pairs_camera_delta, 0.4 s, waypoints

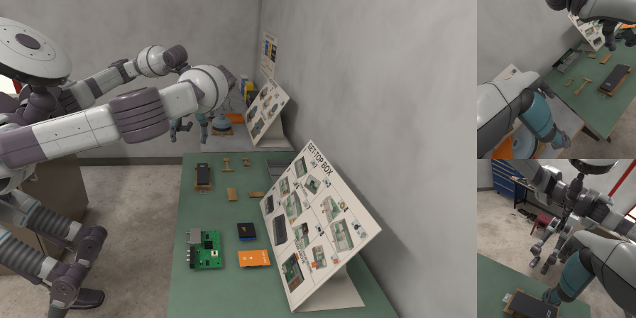R -190 -78 1065, -9 93 35, -99 -4 -16, 60, tips 24 3 153, 21 113 155, 9 54 93. L -180 -226 1295, -5 87 49, -97 -16 19, 68, tips 21 2 153, 21 -118 154, 9 -54 92. Camera 655, 5 -87 -49

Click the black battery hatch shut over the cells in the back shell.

R: position x=-5 y=-3 z=-7 rotation rx=-0.4 ry=-0.2 rz=+0.3 grip=+1 thumb thumb_x=-2 thumb_y=+0 thumb_z=+0 index index_x=+0 index_y=+0 index_z=+0 middle middle_x=+0 middle_y=+0 middle_z=-1 | L: position x=+0 y=+0 z=+1 grip=-1 index index_x=+0 index_y=+0 index_z=+0 middle middle_x=+0 middle_y=+0 middle_z=-1
